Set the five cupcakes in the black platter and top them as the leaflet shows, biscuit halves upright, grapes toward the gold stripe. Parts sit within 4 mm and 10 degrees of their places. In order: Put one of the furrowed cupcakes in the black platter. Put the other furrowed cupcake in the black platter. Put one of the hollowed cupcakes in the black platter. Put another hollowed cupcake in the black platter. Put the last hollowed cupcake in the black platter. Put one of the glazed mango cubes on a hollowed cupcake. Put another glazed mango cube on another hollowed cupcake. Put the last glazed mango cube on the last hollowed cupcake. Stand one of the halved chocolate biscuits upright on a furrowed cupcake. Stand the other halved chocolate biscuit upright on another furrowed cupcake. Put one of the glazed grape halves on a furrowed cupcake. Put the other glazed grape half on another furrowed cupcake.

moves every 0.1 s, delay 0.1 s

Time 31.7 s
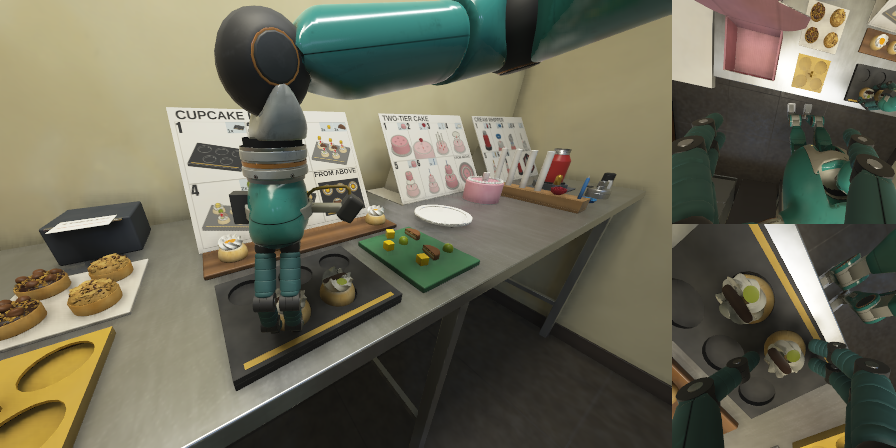C524 R480542305500600500503500400058t500462645i512537646m488537646e549472331 L409455245501600499578500563126t500575645i512426647m488426647e386432184 E461524

R480471522500509500500
R471479532500513500500
R465488538500516500500e477494498
R463496540500518500500
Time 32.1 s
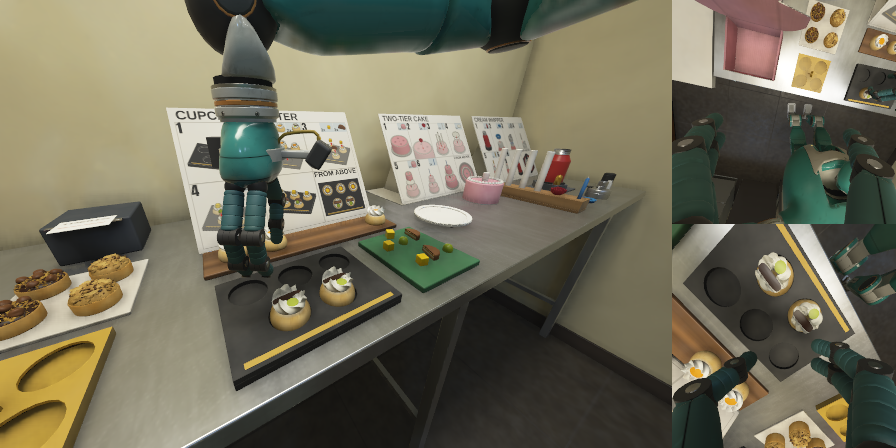C524 R470535317500600500485500401059t500461645i512537646m488538646e542467331 L409455245501600499578500563126t500575645i512426647m488426647e386432184 E461524

R463499540500519500500
R464503539500518500500
R466506538501516500500
R471509532501513501500
